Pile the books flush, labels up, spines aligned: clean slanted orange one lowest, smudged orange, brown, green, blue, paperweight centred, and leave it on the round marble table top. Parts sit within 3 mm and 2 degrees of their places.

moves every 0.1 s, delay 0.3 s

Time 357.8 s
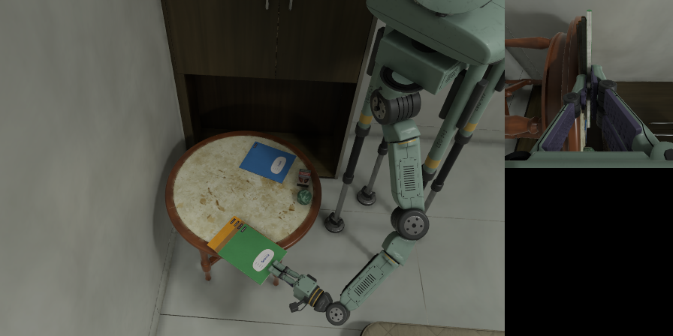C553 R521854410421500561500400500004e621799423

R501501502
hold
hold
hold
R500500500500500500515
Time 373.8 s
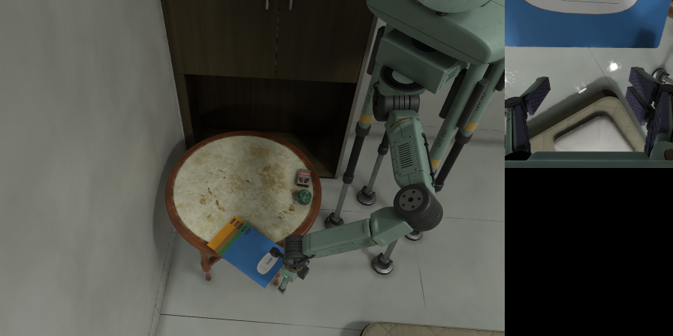C553 R534855402502600507562493578101e604738395

R500500500
hold
R497500501
R493499504
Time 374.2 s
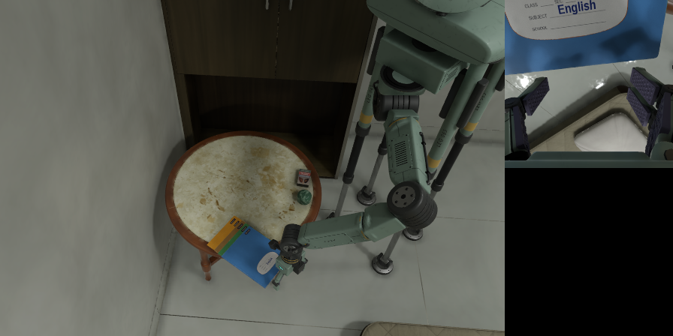C553 R532856404500600500570500572101e600736395

R487499510501500500500
R481500515
R477501518
R475500519
R474499519
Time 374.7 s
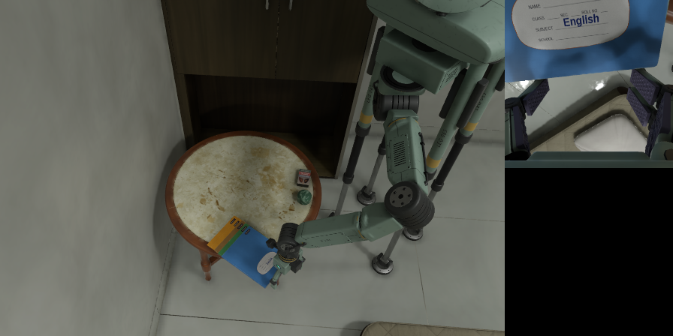C553 R529856406500600500569500572101e597736396

R475500519
R476500520
R475500520
R474500519
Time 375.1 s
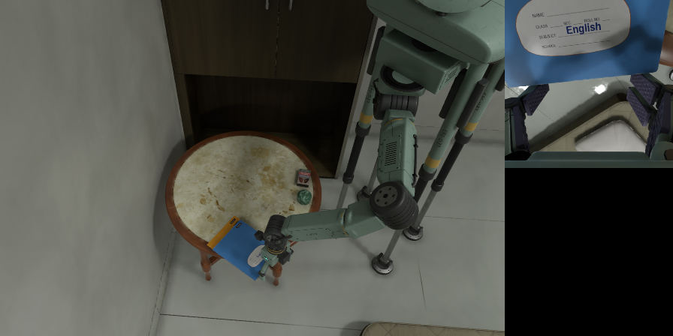C553 R519856413500600501569500572101e588738397

R475500519
R475500519
R475500520
R475501520
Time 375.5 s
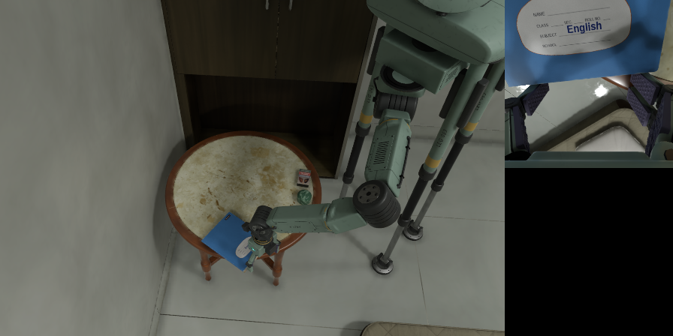C553 R509856421500600501569500572101e578741400

R475501519
R475501519
R475501520
R477501518
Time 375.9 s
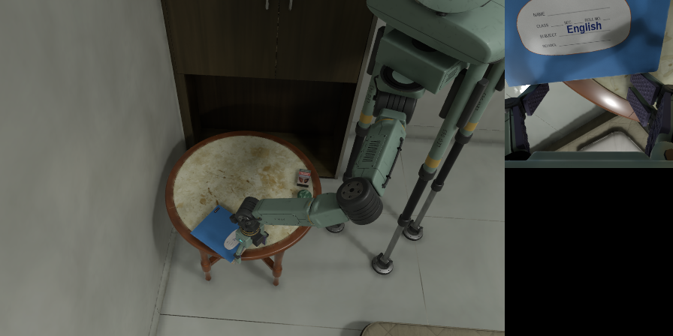C553 R499856429500600500569500572101e569743404

R483500513
R489500509
R493500506
R495501504
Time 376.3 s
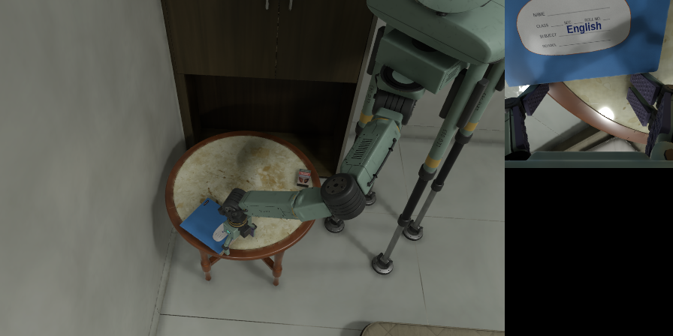C553 R489856437500600500569500572101e560745409

hold
hold
hold
R503484495500503500500
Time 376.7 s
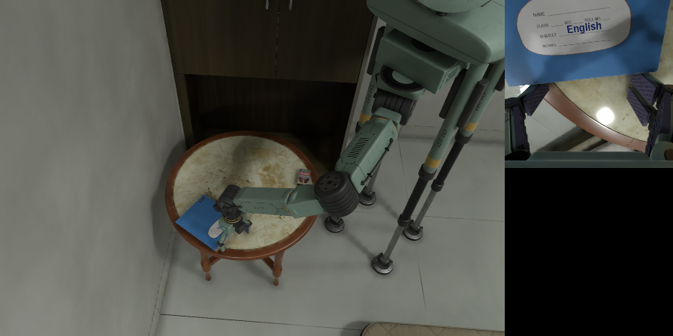C553 R485856439500600500569500572101e557746411

R504469490500508500500
R491470488500520500500
R475486492500532499500
R464498495500538499500
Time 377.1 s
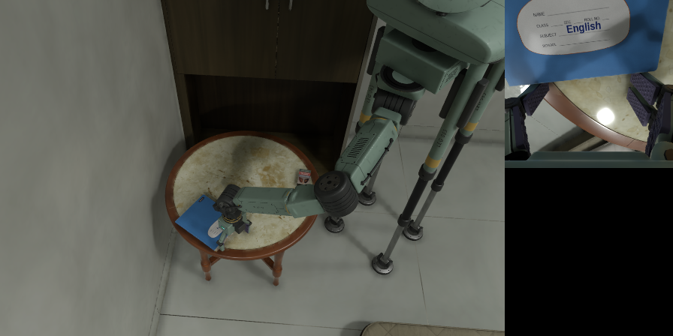C553 R486854439500600500570500571101e557745410

R462500494500540500500
R461500494500541501500
R462500494500541501500
R462500495500540501500
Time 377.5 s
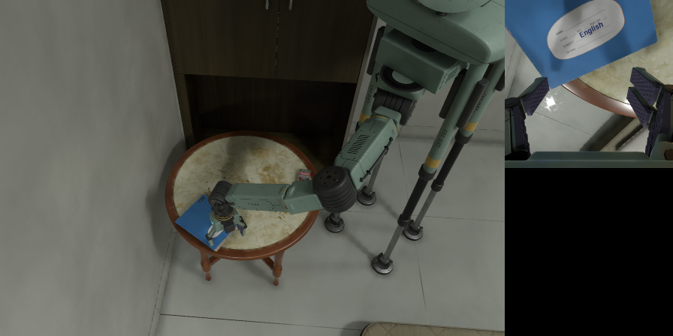C553 R478846436501600500592499539101e554742412

R462500494499540501500
R462501495499540501500
R464505496500539501500
R475517500500530500500
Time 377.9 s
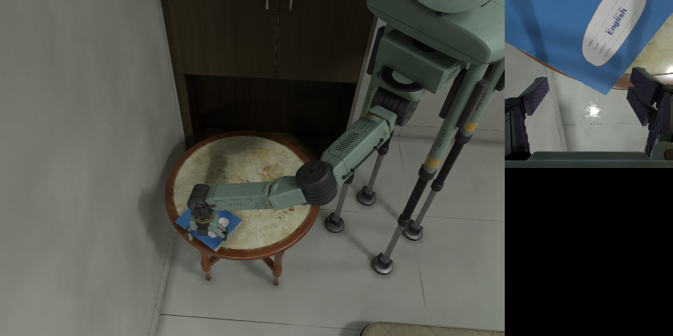C553 R462846433501600501598500483101e543748422

R488528504499519501500
R496525504499509501500
R499514502
hold
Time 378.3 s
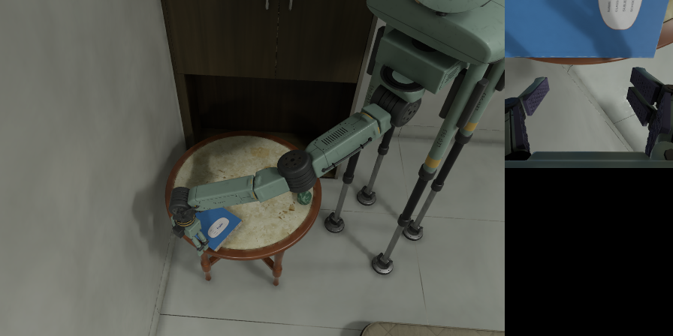C553 R448849432501600501577500436101e532756438

hold
hold
R503500504
R506500508499500501500
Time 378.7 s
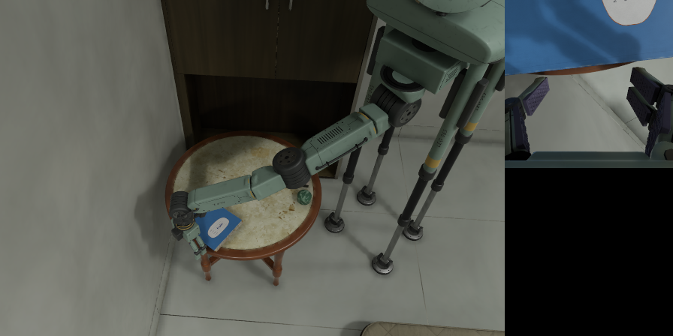C553 R448856433501600501572500430101e530761444

R508500510
R509500511
R510500514
R513500517
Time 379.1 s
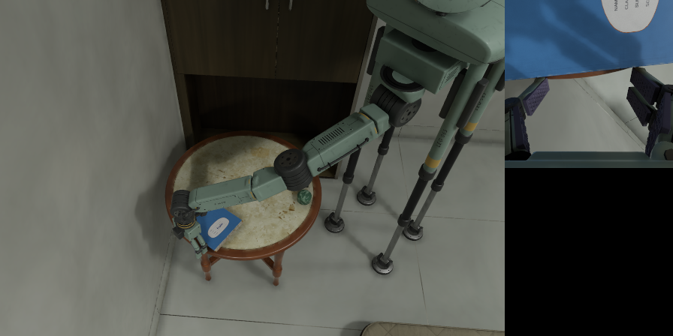C553 R449856435500600500572500431101e532760440

R515501520
R516501519
R515501519
R515501519
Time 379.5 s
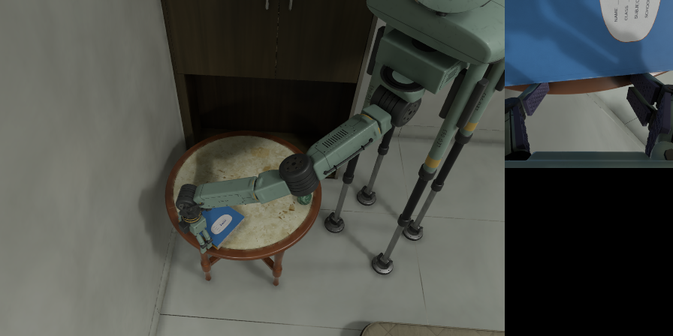C553 R453856440499600499572500431101e535757434

R515501520
R514501518
R512501515
R508501510500500499500
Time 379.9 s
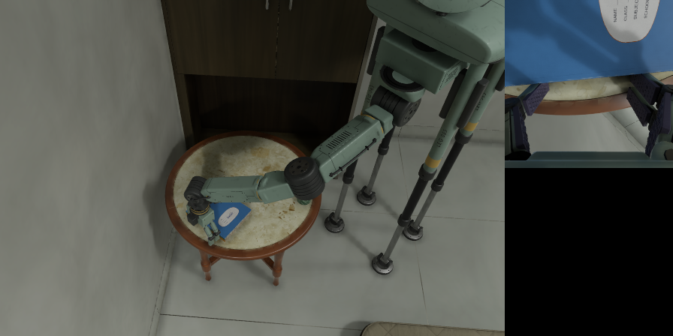C553 R459856448499600500572501431101e538754429

R505501506
R503501504
hold
R500501501
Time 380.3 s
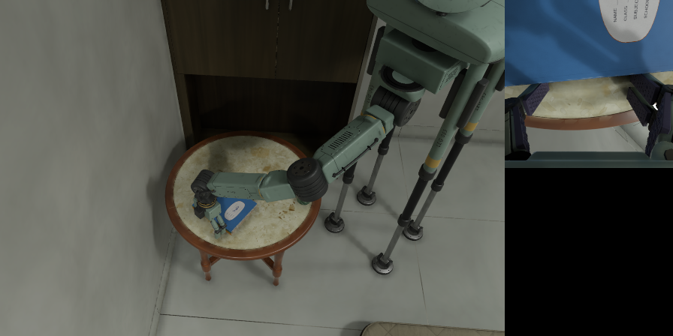C553 R464856454499600500572501431101e540753427

hold
hold
R497482496
R498465493500500500497
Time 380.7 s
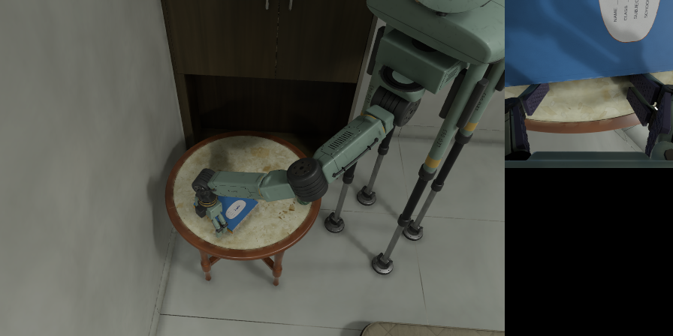C553 R464856455500600500572500431101e540753427

R518463499
R543476511500500500494
R560490519
R563496521500500499497
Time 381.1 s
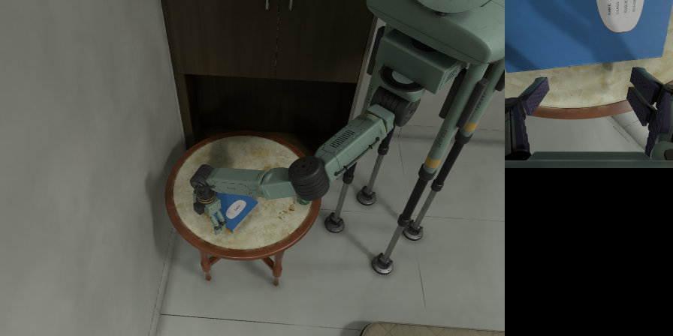C553 R464847453499600500572500431099e540749425

R564499523
R565499523
R566499523
R565499522500499499495
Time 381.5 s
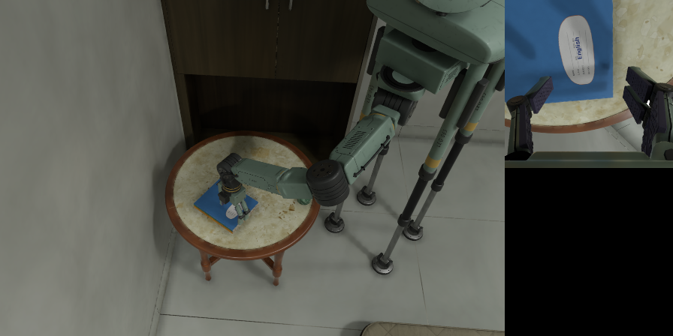C553 R487843461499600499572500431092e551739415

R564498522
R566498523501500499495
R564499522
R564500522
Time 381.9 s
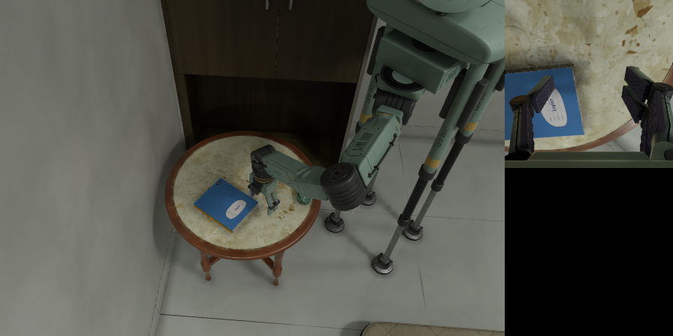C553 R514842470499600499573500431087e559735409

R558504521
R549509518
R529508511
R511503504500500499497
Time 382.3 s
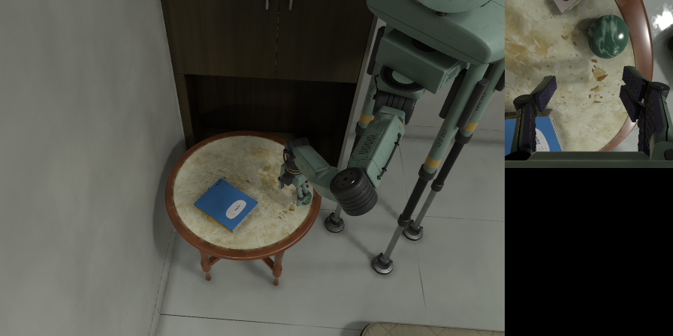C553 R540842480499600500572501431084e565735405

R501500500500500499497
hold
R499500500500500500500
hold
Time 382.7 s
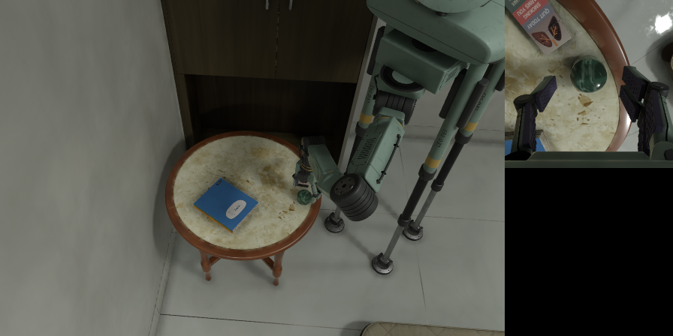C553 R551844483500600500572500431082e566741405

hold
hold
R499510498500500500497
R499519497
R499522498
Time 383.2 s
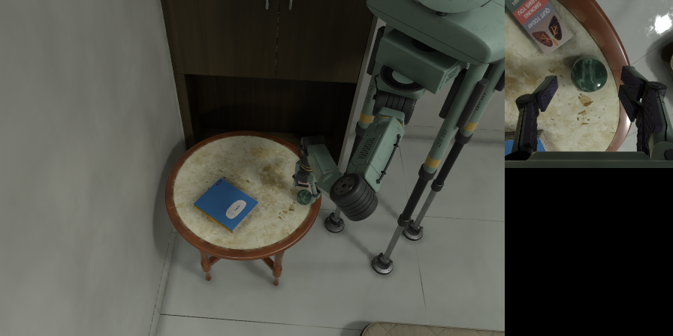C553 R550844483500600500572500431081e566741405

R500519499500500500484
R500513500
R500507500
R500503500
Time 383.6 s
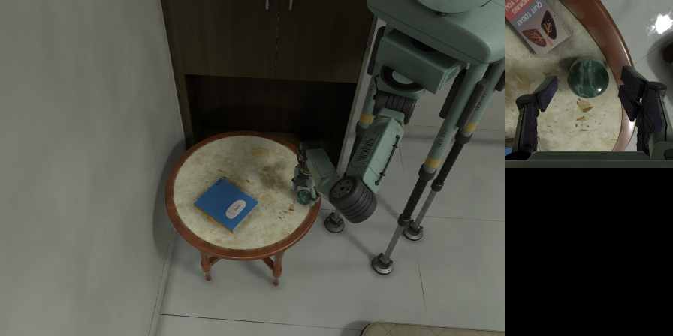C553 R550850483500600500572500431081e566744405

hold
hold
R500500500500500500479
hold
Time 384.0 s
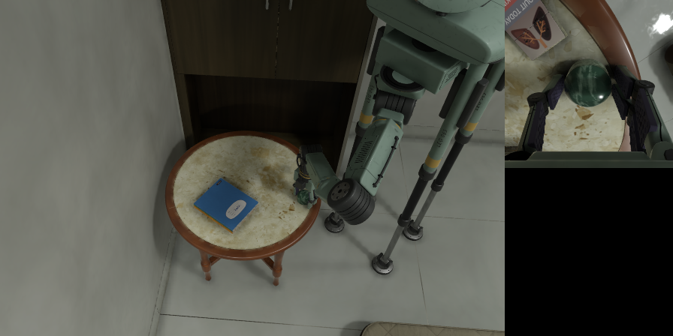C553 R550854483500600500572500431065e566747406

hold
hold
hold
hold
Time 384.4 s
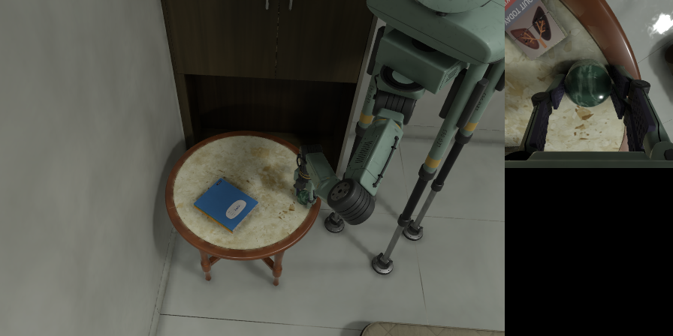C553 R550854483500600500572500431055e566747406

hold
hold
hold
hold
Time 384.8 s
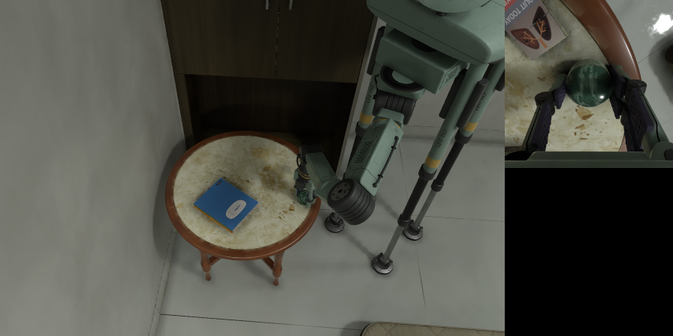C553 R550854483500600500572500431053e566747406

R498479500
R493460499e502471497
R473462497e497469499
R453480495
R440494494
R437499493
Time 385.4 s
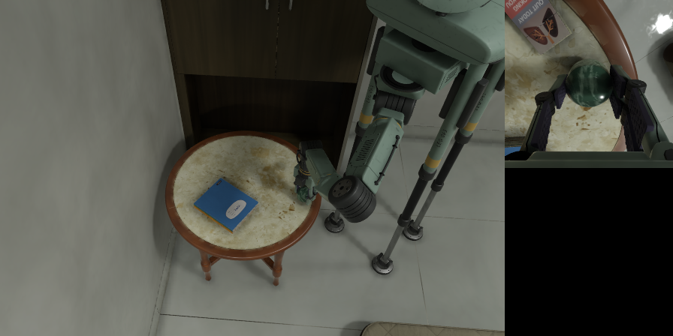C553 R549846482500600500572500431053e566741405

R436501493
R436501493
R437500493
R437500493
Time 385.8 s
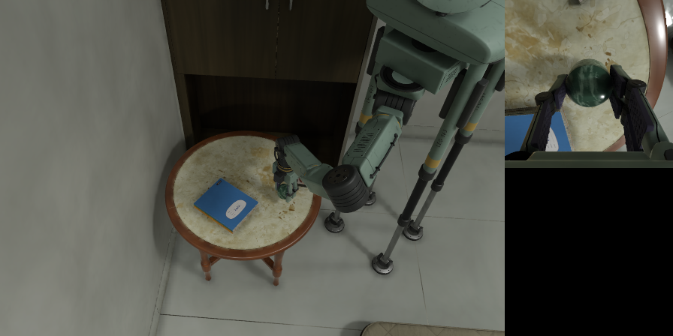C553 R527841480501600500572499431053e559735408

R438500492
R439501493
R446506494
R457511495
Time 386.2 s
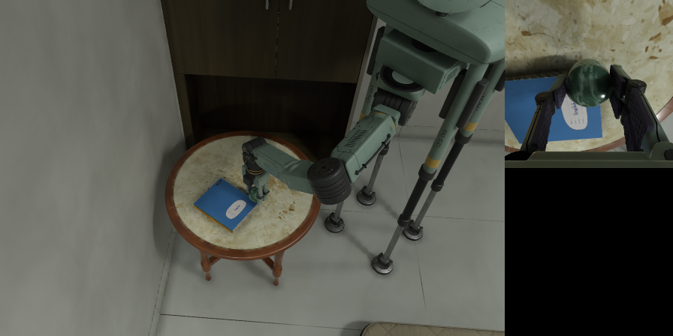C553 R501842477501600500572499431053e550737415

R476514497
R491512498
R500508499
hold
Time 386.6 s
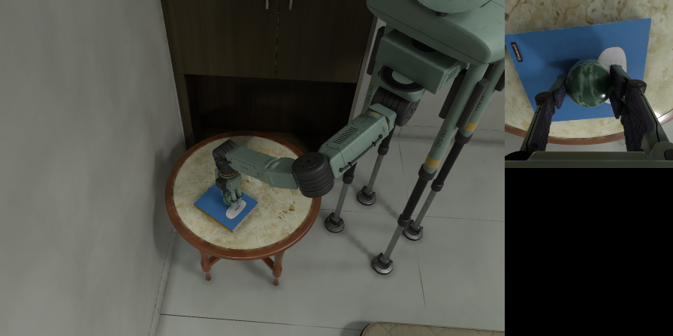C553 R480844475501600500572499431053e541742423

hold
hold
R500500500500500500524
hold
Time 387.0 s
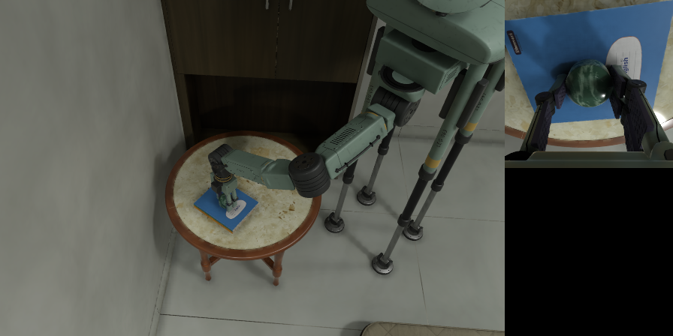C553 R477848474500600500572500431053e540744425

hold
hold
hold
hold
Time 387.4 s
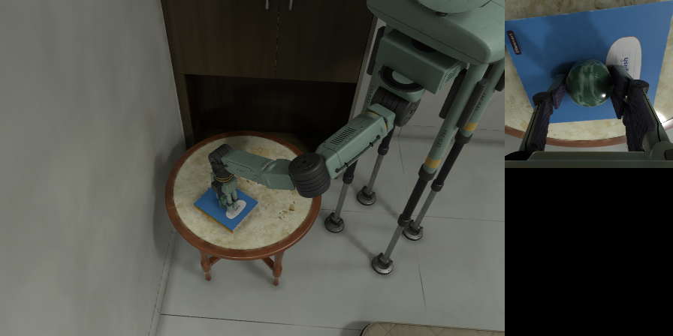C553 R477848474500600500572500431060e540744425

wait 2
R500491500500500500510
R500474500
R502460501500500500518
R506455502
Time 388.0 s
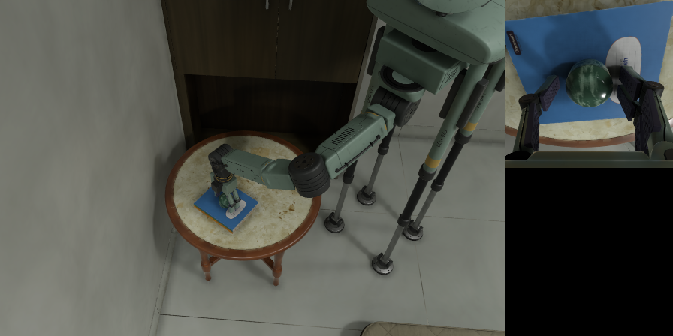C553 R477848474500600500572500431077e540744425

R514457504500500500508
R524459507e514474488
R533461510e516474488
R537463511e517474489
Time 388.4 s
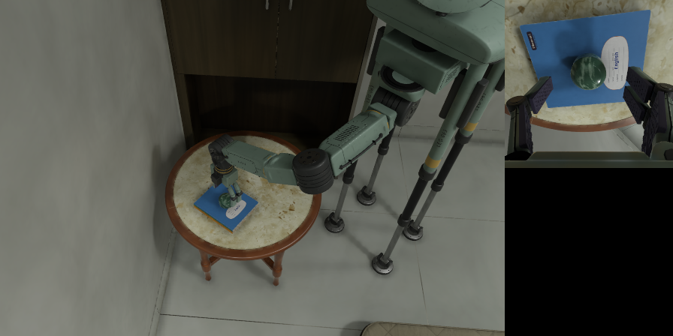C553 R478834475500600500572500431095e542736422

R530471509e513481492
R516486505
hold
R500501500500500499500
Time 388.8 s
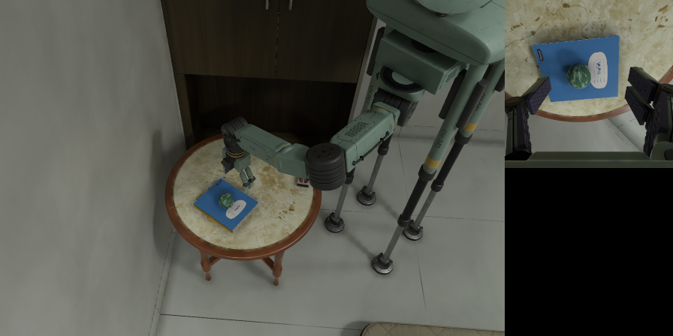C553 R490818478499600500572500431096e549724417

hold
hold
hold
hold
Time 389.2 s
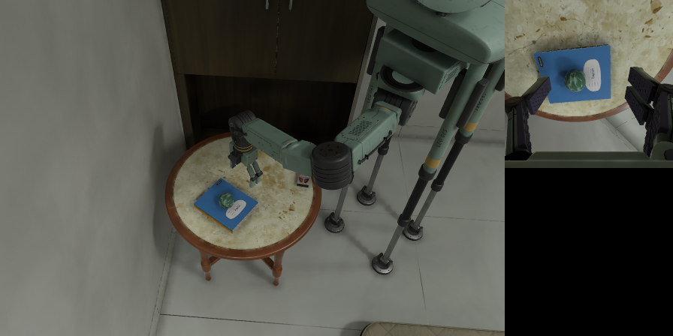C553 R494814479499600500573500431096e551722416

hold
hold
hold
hold
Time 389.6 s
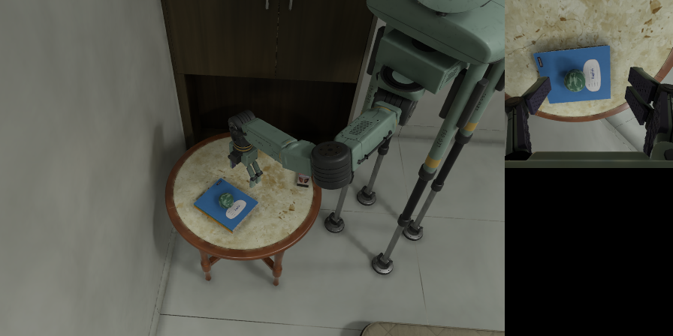C553 R494814479500600500572500431096e551722416

hold
hold
hold
hold
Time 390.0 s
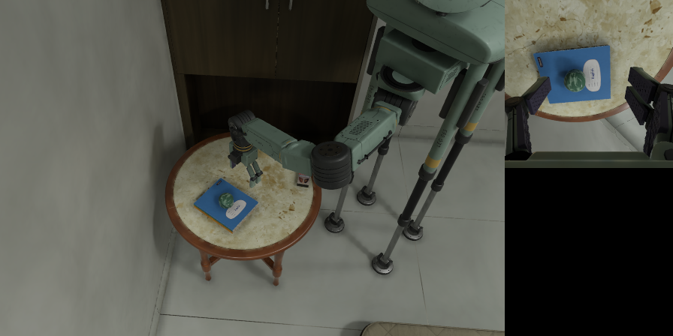C553 R494814479500600500572500431096e551722416

done
